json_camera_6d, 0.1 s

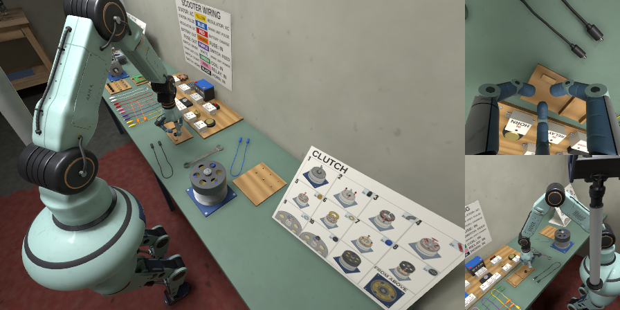R -274 -111 1041, 1 69 72, -57 -59 57, 26, tips 0 -21 132, 18 11 132, -18 11 132. Base. Camera 736, -2 -68 -73
{"arm": {"position": [-0.274, -0.111, 1.041], "rotation": [-0.824, 0.417, -0.384, -0.567, -0.592, 0.573], "gripper": 0.026, "thumb": [0.000, -0.021, 0.132], "index": [0.018, 0.011, 0.132], "middle": [-0.018, 0.011, 0.132]}, "base": [0.000, 0.000, 0.000]}

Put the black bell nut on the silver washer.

{"arm": {"position": [-0.288, -0.122, 1.067], "rotation": [-0.731, 0.505, -0.459, -0.682, -0.526, 0.507], "gripper": 0.026, "thumb": [0.000, -0.021, 0.132], "index": [0.018, 0.010, 0.132], "middle": [-0.018, 0.011, 0.132]}, "base": [0.000, 0.000, 0.000]}
